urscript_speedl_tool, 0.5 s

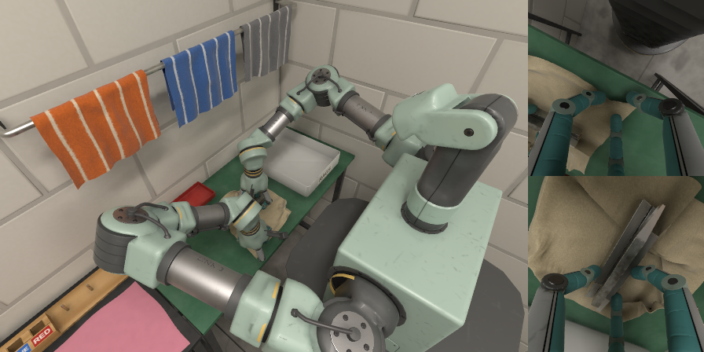R -51 783 634, 0 100 0, -81 0 58, 47, tips 0 -32 147, 26 17 147, -26 16 147. L -38 784 457, 13 98 16, 29 12 -95, 33, tips 0 25 147, 22 -12 147, -21 -12 147. Base. Camera 1625, -2 72 70, 100 3 0

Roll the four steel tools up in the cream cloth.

speedl(in_tool([0.000, 0.000, 0.000, 0.00, 0.00, 0.00]), a=5) # right
rq_move(198) # right
set_thumb([0.000, 0.004, -0.002]) # right
set_index([0.000, -0.004, -0.002]) # right
set_middle([0.000, -0.002, 0.000]) # right
speedl(in_tool([0.000, 0.000, 0.000, 0.00, 0.00, 0.00]), a=5) # left
rq_move(186) # left
set_thumb([0.000, 0.005, 0.000]) # left
set_index([0.002, -0.001, 0.000]) # left
set_middle([-0.005, -0.003, 0.000]) # left
set_base([0.000, 0.000, 0.000])
